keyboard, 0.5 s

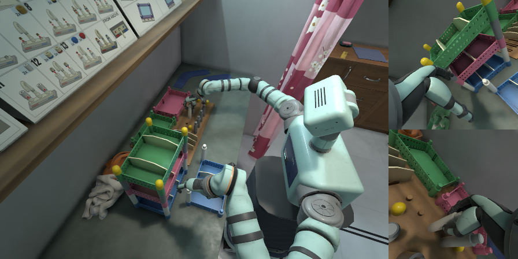R -5 834 896, 0 100 0, -98 0 18, 21, tips 13 22 104, 20 55 105, 5 55 105. L 20 631 251, 0 100 0, 97 0 -26, 81, tips 13 10 103, 20 -89 104, 6 -90 105. Base. Camera 935, 2 76 65, 100 -3 0

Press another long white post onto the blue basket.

R> x17 thumb 1 7 -2 index 0 -3 -1 middle 0 -3 -2
